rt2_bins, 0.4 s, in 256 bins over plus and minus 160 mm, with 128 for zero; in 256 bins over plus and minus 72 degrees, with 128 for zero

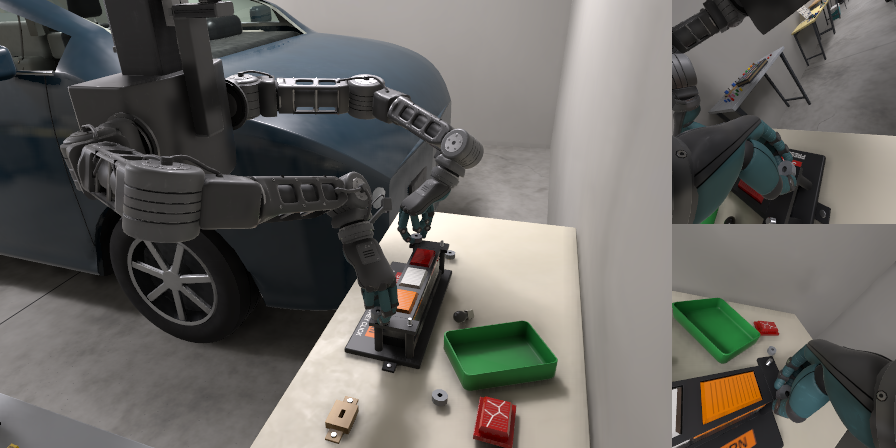R 543 -164 960, 1 1 -100, 67 -74 0, 16, tips 15 31 124, 24 58 125, 7 66 126, -10 43 56. L 539 132 964, 0 0 -100, 71 71 0, 18, tips 16 -30 124, 24 -62 125, 7 -64 125, -10 -43 56. Base. Camera 769 -866 1517, -36 82 -45, 93 37 -6

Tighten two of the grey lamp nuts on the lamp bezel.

0 127 129 127 129 129 92 253 128 128 128 128 128 128 128 128 128 128 128 128 128 128 128 128 128 92 247 128 128 128 128 128 128 128 128 128 128 128 128 128 128 128
